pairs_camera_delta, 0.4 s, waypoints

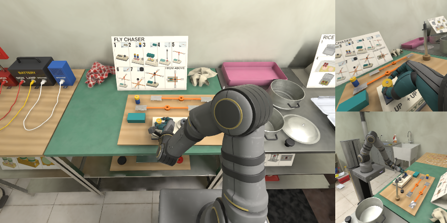R -37 44 740, -59 -18 79, 74 -52 43, 11, tips 13 23 104, 13 55 105, 5 38 53. Base. Head 1 50. Camera 697, 0 -64 -77

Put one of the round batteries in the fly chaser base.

position x=-3 y=+3 z=+10 rotation rx=-4.2 ry=+3.2 rz=-2.6 grip=-11 thumb thumb_x=+1 thumb_y=+15 thumb_z=-5 index index_x=+2 index_y=-15 index_z=-4 middle middle_x=+0 middle_y=+0 middle_z=+0 | head pan=-0.1 tilt=+0.0
